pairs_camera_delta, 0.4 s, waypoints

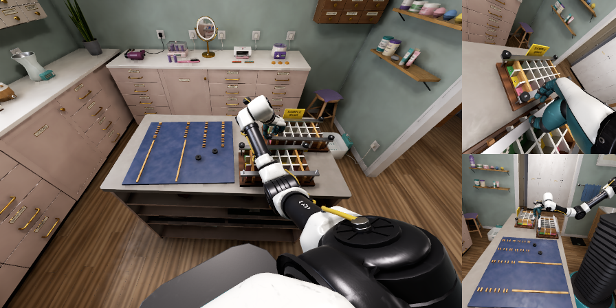R 189 -95 800, 3 66 75, 82 -45 36, 38, tips 15 20 125, 24 73 125, 6 74 125, -10 40 66, -22 39 60. Base. Head -26 48. Camera 674, 0 -67 -75

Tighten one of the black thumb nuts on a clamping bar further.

position x=-29 y=+4 z=-4 rotation rx=+0.2 ry=-19.8 rz=-22.3 grip=+1 thumb thumb_x=+0 thumb_y=+0 thumb_z=+0 index index_x=+0 index_y=+1 index_z=+0 ring ring_x=+0 ring_y=+0 ring_z=+0 little little_x=+0 little_y=+0 little_z=+0 | base forward=+0 left=+0 turn_left=+0.0
